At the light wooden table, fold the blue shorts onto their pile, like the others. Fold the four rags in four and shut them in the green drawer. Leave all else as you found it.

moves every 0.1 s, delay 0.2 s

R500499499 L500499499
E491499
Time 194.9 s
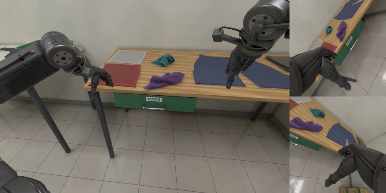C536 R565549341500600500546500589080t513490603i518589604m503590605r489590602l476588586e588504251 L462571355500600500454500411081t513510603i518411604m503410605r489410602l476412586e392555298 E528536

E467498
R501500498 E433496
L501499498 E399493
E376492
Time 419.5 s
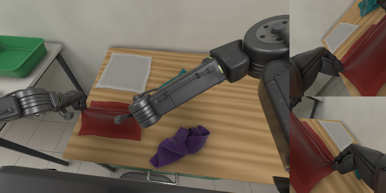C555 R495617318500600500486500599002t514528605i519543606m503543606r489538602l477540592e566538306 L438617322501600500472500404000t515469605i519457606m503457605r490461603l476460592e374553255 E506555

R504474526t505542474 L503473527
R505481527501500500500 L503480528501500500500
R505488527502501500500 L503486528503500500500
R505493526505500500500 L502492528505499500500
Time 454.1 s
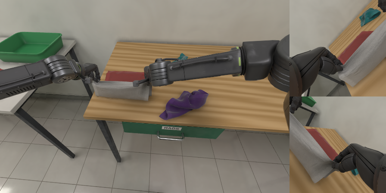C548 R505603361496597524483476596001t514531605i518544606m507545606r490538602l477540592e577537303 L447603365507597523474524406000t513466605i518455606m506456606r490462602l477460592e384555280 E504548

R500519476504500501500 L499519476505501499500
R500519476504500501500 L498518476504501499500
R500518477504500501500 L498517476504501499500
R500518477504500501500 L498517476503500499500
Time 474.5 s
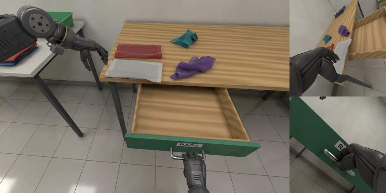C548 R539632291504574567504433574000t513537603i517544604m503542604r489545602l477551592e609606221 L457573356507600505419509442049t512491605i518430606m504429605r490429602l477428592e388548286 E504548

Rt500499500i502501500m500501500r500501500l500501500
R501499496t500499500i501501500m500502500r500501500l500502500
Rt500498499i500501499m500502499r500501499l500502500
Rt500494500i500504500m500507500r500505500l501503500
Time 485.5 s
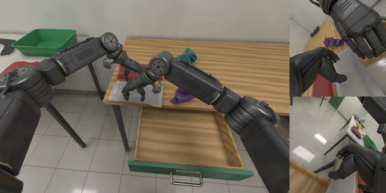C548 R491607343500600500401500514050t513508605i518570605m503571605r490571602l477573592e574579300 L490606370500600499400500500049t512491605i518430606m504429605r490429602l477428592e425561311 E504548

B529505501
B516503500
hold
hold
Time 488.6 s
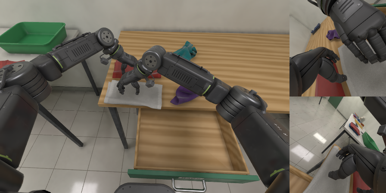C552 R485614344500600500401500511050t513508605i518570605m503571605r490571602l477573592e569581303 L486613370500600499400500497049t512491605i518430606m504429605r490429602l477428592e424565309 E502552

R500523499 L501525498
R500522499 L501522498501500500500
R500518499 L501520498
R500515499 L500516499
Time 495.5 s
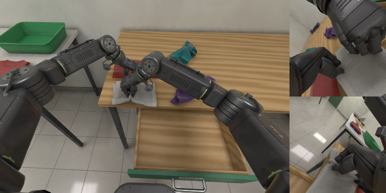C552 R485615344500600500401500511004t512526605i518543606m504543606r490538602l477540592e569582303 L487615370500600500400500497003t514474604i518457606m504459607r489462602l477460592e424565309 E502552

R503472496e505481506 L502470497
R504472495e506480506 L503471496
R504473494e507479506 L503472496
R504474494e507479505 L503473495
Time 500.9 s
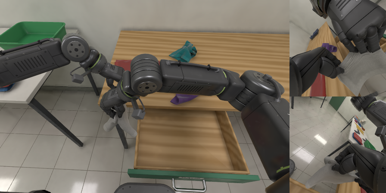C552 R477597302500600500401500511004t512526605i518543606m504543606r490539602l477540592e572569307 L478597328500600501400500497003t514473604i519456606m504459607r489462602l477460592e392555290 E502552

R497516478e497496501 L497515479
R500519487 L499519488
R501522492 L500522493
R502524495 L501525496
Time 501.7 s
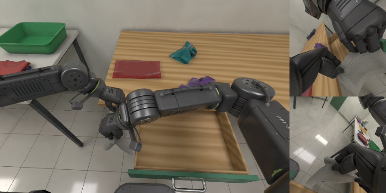C552 R476611293500600500401500511004t512526605i518543606m504543606r490539602l477540592e572575305 L477612319500600500400500497003t514473604i519456606m504459607r489462602l477460592e389561285 E502552

hold
hold
L500500500
hold
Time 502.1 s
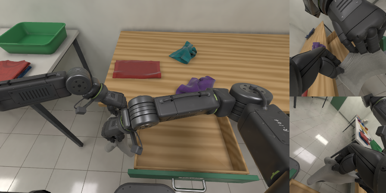C552 R476615293500600500401500510004t512526605i518543606m504543606r490539602l477540592e573577304 L477615319500600500400500497003t514473604i519456606m504459607r489462602l477460592e389562285 E502552

hold
L501499500
hold
hold
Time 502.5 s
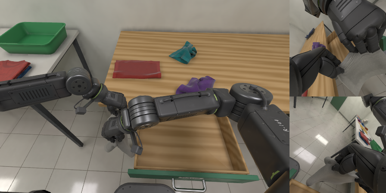C552 R476615293500600500401500510004t512526605i518543606m504543606r490539602l477540592e573577304 L477615319500600500400500497003t514473604i519456606m504459607r489462602l477460592e389562285 E502552

hold
hold
hold
hold
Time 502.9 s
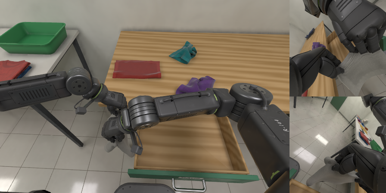C552 R476615293500600500401500510004t512526605i518543606m504543606r490539602l477540592e573577304 L477615319500600500400500497003t514473604i519456606m504459607r489462602l477460592e389562285 E502552

hold
hold
Ri496474486
hold
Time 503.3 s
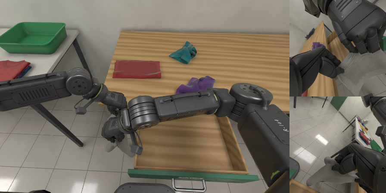C552 R476615293500600500401500510004t512526605i518543606m504543606r490539602l477540592e573577304 L477615319500600500400500497003t514473604i519456606m504459607r489462602l477460592e389562285 E502552

hold
Rt507545473m501485491
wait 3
R501500499 L501500500
R501504499 L501504500
R502510499 L502509500
R504514499 L503513500
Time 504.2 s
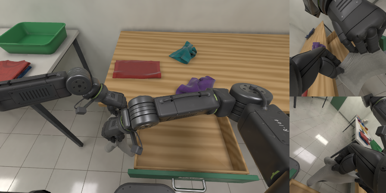C552 R476615293500600500401500510004t512526605i518542605m503543606r490539602l477540592e573577304 L477616319500600500400500497003t514473604i519456606m504459607r489462602l477460592e389563285 E502552

R506515499 L505514500
R508513498 L507513499
R510511498 L510510499
R514509498 L513508499
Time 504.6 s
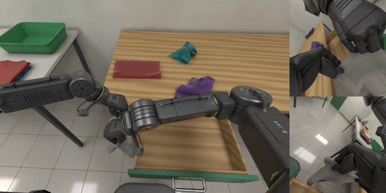C552 R477620293500600500401500511004t512526605i518542606m503543606r490539602l477540592e575580303 L478620319500600500400500497003t514473604i519456606m504459607r489462602l477460592e391565286 E502552

R519508498 L517507499
R524507498 L522506499
R527506498 L526505499
R529506498 L529505499e521505519
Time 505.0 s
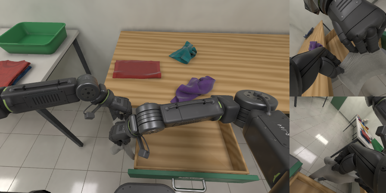C552 R482623293500600500401500511004t512526605i518542606m503543606r490539602l477540592e581581300 L483623319500600500400500497003t514473604i519456606m504459607r489462602l477460592e394567289 E502552

R530506498 L529505499
R530508498 L529506499
R529509498 L528507499
R528511498 L527509499
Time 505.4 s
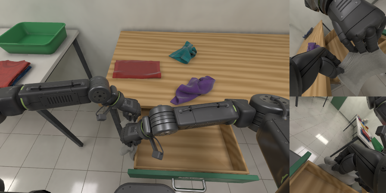C552 R492625292500600500401500511004t512526605i518542606m503543606r490539602l477540592e591580295 L492625318500600500400500497003t514473604i519456606m504459607r489462602l477460592e401569296 E502552

R528512498e527495483 L527511499
R528513498e526494483 L527512499
R528513498 L527512499
R528514497 L526512499
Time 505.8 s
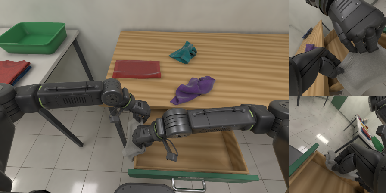C552 R501629292499600500401499511004t512526605i518542606m503543606r490539602l477540592e600579289 L501629318500600500400500497003t514473604i519456606m504459607r489462602l477460592e409573300 E502552

R527515498 L525513499
R527516498 L524514499
R526517498 L524515499
R525518498 L523515499
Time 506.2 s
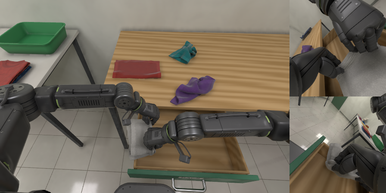C552 R510634292499600500401499510004t512526605i518542606m503543606r490539602l477540592e608577283 L510633317500600500400500497003t514473604i519456606m504459607r489462602l477460592e417577303 E502552

R524519498 L522515499e523508506
R521518498 L521515500
R519517498 L519515500
R517515498500500502500 L517515499500500501500
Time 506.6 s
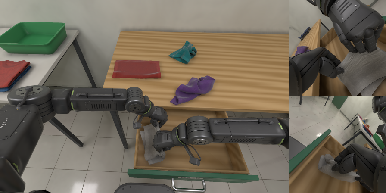C552 R519640291499600500401499510004t512526605i518542606m503543606r490539602l477540592e613577276 L519639317500600500400500497003t514473604i519456606m504459607r489462602l477460592e425580305 E502552

R515514498500500505500 L515514499500500502500
R513512498501500507500 L514512500501500505500
R512511498501501508500 L513511500501500506500
R510510498501500508500 L511510500501500507500
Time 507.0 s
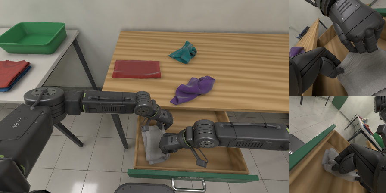C552 R524645291496600500401496510004t512526605i518542606m503543606r490539602l477540592e617576271 L525644317498600499400498497003t514473604i519456606m504459607r489462602l477460592e432583306 E502552

R508509498501500507500 L509510499500500507500
R506508499501500506500 L507508500500500506500
R505506499501501505500 L505507500500500505500
R504504500 L503504500
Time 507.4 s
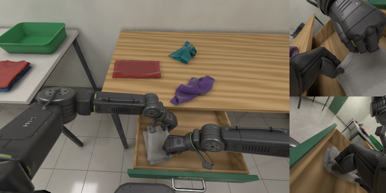C552 R527648291487599501401486510004t512526605i519543606m503543607r490539602l477540592e619575268 L528648317490600500401490497003t514473604i519456606m504459607r489462602l477460592e439584307 E502552

L501502500500500502500
hold
hold
hold
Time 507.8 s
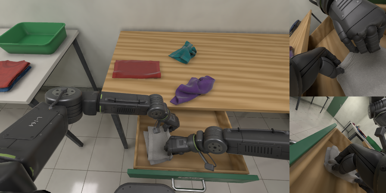C552 R528649291483598502402483511004t512526605i519543606m503543607r490539602l477540592e619574268 L529650317487599499401486497003t514473604i519456606m504459607r489462602l477460592e441584307 E502552

Rt506541478i496478488m501487493r501497498l499502500 Lt504462479i496523487m501512492r500498500l499498501
Rt503523491i499494497m500500497r500507500l498510501 Lt501479492i499507496m500499498r500493500l498492501
Rt501499499i499512500m500513499r499521502l498520501 L500499500t499502499i499488500m500482501r499480501l499480501
R500500499t501489500i500518500m500517499r499520501l500520500 Lt498511500i499482499m500482499r500479501l501478500
R500500499t501486499i498518498m500514498r501514499 Lt498514500i498483498m500485498r501486500l502485499
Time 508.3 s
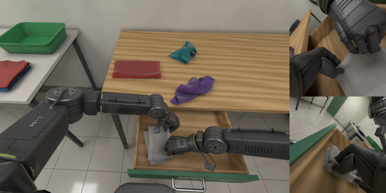C552 R528650291483599502402483511007t512528604i519547606m503548606r489547603l475549593e619574267 L530650317486599499401486497008t515472604i519452606m503452607r489454602l475452593e441584307 E502552

Rt500487500m500510499r501508498l501507499 Lm500491498r501492499l502493499
Rt500495500i499504499m500504500l501504499 Lt499504500i500496500m500496499l501497499
Rt500500501 Li500501500m500499500
Rt500502500i501498500 Li501502501
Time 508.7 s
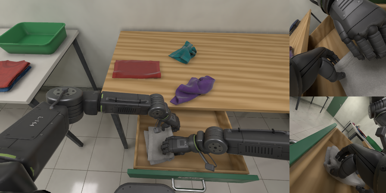C552 R529650291483599502402483511037t513514604i517564605m503563605r490562602l476564592e619574267 L530649317486599499401486497036t513485604i517436605m503437605r490438602l477436592e442584308 E502552

R500499499i501499501 L500499499
R501499499 L501499499
R501499499
R501499499 L501499499
R501499499 L501499499
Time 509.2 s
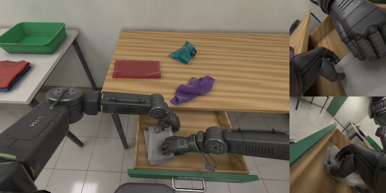C552 R529650291483599502402483511034t513516604i518563606m503563605r490563602l477565591e620574267 L530649317486599499401486497035t512485604i518437606m503437605r490437602l477435592e442584308 E502552

R501499499 L501499499
L501499499
hold
hold
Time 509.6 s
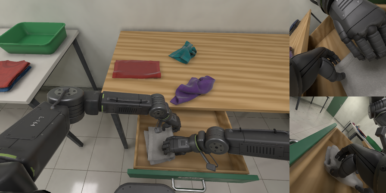C552 R530649291483599502402483511034t513516604i518563606m503563605r490563602l477565591e620573267 L531649317486599499401486497035t512485604i518437606m503437605r490437602l477435592e443584308 E502552

hold
hold
hold
R498499499
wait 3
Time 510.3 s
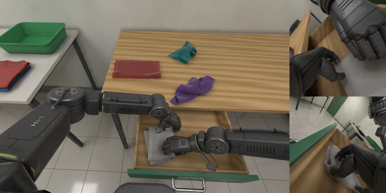C552 R530649291483599502402483511034t513516604i518563606m503563605r490563602l477565591e620573267 L531649317486599499401486497035t512485604i518437606m503437605r490437602l477435592e443584308 E502552

R502492499 L502492499
R504484499 L504484499
R506474499e508483493 L506474499
R505469498e509482491 L505468499
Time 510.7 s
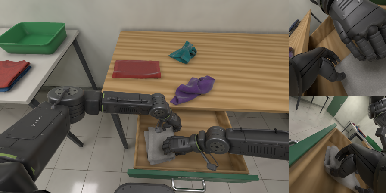C552 R530647291483599502402483511034t513516604i518563606m503563605r490563602l477565591e621572266 L532647317486599499401486497035t512485604i518437606m503437605r490437602l477435592e443583308 E502552

R503464498e508481491 L503464499
R500462499e508483491 L501462499
R499462499e506483493 L500462499
R498464499e505487493 L498463499
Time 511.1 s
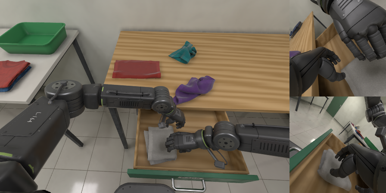C552 R532636291483599502402483511034t513516604i518563606m503563605r490563602l477565591e624566262 L533636317486599500401486497035t512485604i518437606m503437605r490437602l477435592e443577310 E502552

R497468499e505489494 L498467500
R497473499e503491496 L498473499
R498483499 L498483499
hold
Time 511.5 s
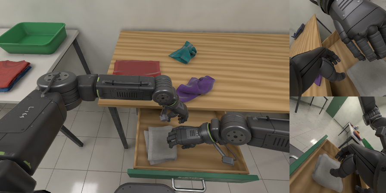C552 R532624291483599502402483511034t513516604i518563606m503563605r490563602l477565591e625561260 L533624317486599499401486497035t512485604i518437606m503437605r490437602l477435592e442571312 E502552

R499498499
hold
hold
R493494504500500499500t500494500i500505500m500505500r500505500l500505500 L493493504500500499500t500505500i500494500m500494500r500494500l500494500
R487487509500500497500t500492500i500508500m500508500r500508500l500507500 L487487508500500498500t500507500i500492500m500492500r500492500
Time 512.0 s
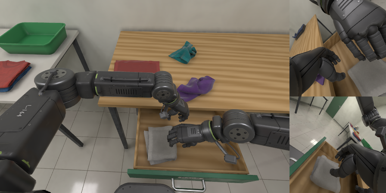C552 R532622291483599502402483511034t513516604i518563606m503563605r490563602l477565591e626561260 L533622317486599499401486497035t512485604i518437606m503437605r490437602l477435592e442570312 E502552

R480480515500500495500 L480480514500500496500l500496500
R477477518500500494500l500503500 L475478518500500495500r500496500l500497500
R474475521499500494500r500501500 L472476521501500495500
R472475524499500493500 L470475524501500494500l500498500
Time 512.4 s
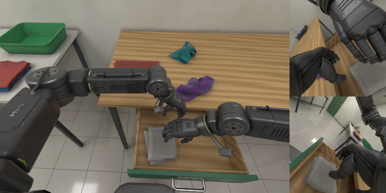C552 R526617295488599501401488511049t513509604i518571606m503571605r490571602l477572591e622560268 L527617321490599499401490497049t512491604i518430606m503430605r490430602l477429592e435568312 E502552

R469477527499500492500 L469477527500500494500
R468480531500500492500e464486547 L468480530500500494500
R467486533500500494500e464488542 L467486533500500495500
R468490535e463492536 L467490535
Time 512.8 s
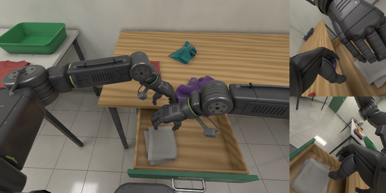C552 R517609305497600500401497511050t513508604i518571606m503571605r490571602l477572591e612556284 L517609331497600500400497497050t512492604i518430606m503429605r490429602l477427592e424566310 E502552

R468493537e464497531 L468493537
R469494539501500500500e466499527 L469494539
R470496540e464502525 L470496540
R471497541e465503522 L471497541
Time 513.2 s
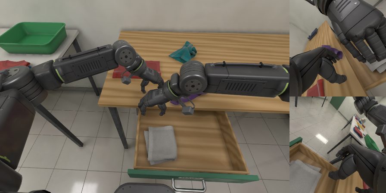C552 R506606318500600499401500511050t513508604i518571606m503571605r490571602l477572591e599554296 L506606344500600500400500497050t512492604i518430606m503429605r490429602l477427592e419565308 E502552

R473497540e465502520 L473497541
R475498539 L475497540e510497504
R478498537 L477498537e513495506
R480498535 L480498534
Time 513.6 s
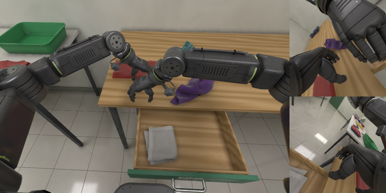C552 R496604332500600499401500510050t513508604i518571606m503571605r490571602l477572591e587553303 L497604358500600500400500497050t512492604i518430606m503429605r490429602l477427592e421564308 E502552

R483500530 L483499530501499500500
R486500525 L487498525
R492500516 L492499516
L496499506
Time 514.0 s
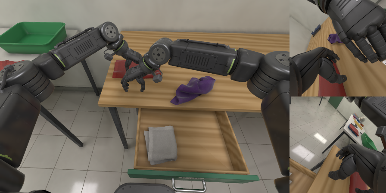C552 R489604343500600499401500511050t513508604i518571606m503571605r490571602l477572591e577555307 L490604370500600500400500497050t512492604i518430606m503429605r490429602l477427592e426563310 E502552

R500500501 L499499500
hold
hold
hold
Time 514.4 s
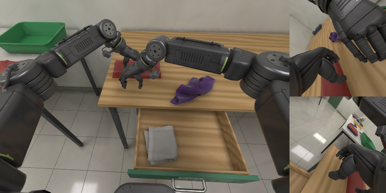C552 R488604346500600500401500511050t513508604i518571606m503571605r490571602l477572591e576555308 L489604372500600500400500497050t512492604i518430606m503429605r490429602l477427592e427563311 E502552

hold
R501500499 L501500499
R502500499 L502500499
hold
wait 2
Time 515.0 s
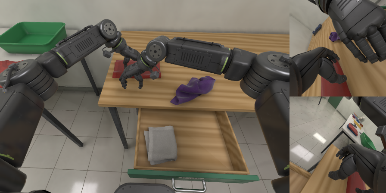C552 R489604346500600500401500511050t513508604i518571606m503571605r490571602l477572591e576556308 L489605372500600500400500497050t512492604i518430606m503429605r490429602l477427592e427563311 E502552

L500499498
hold
B503500500
B510501500
B521501500
B532502500
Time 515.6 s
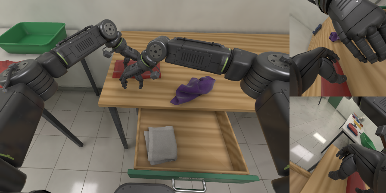C552 R489604346500600500401500511050t513508604i518571606m503571605r490571602l477572591e576556309 L489604372500600501400500497050t512492604i518430606m503429605r490429602l477427592e427563312 E502552

B541502500
B547503499
B549503499
B549503499
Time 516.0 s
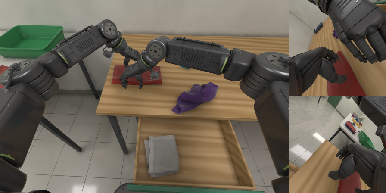C552 R489605346500600500401500511050t513508604i518571606m503571605r490571602l477572591e576556308 L490605372500600500400500497050t512492604i518430606m503429605r490429602l477427592e428563311 E502552

B546503500
B540502500
B531502500
B520501500
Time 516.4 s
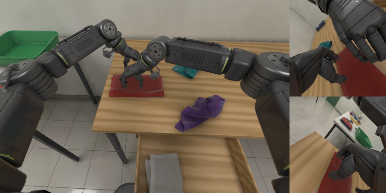C552 R489605345500600500401500511050t513508604i518571606m503571605r490571602l477572591e576555307 L489605372500600500400500497050t512492604i518430606m503429605r490429602l477427592e427563310 E502552

B509501500
hold
hold
hold
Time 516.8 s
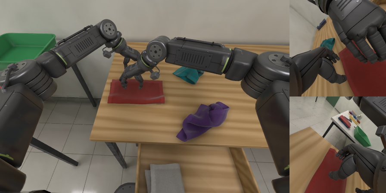C552 R489604345500600500401500511050t513508604i518571606m503571605r490571602l477572591e576555307 L490604371500600500400500497050t512492604i518430606m503429605r490429602l477427592e427563310 E502552

hold
hold
hold
hold
